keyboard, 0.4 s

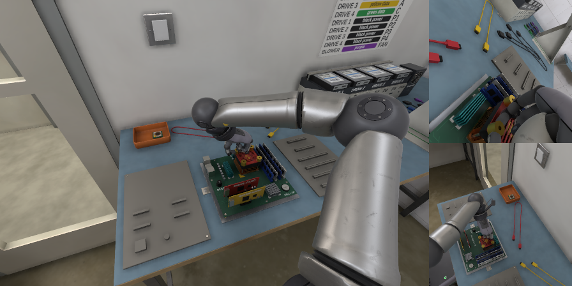R 70 419 417, 1 100 -1, 94 0 34, 3, tips 14 27 90, 15 49 91, 5 36 54, -8 35 48. Base. Head -30 42. Camera 476, 0 67 74, 100 0 0

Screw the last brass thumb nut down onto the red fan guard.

> a2 s1 e48 x3 middle 0 1 -1 ring 0 1 -1
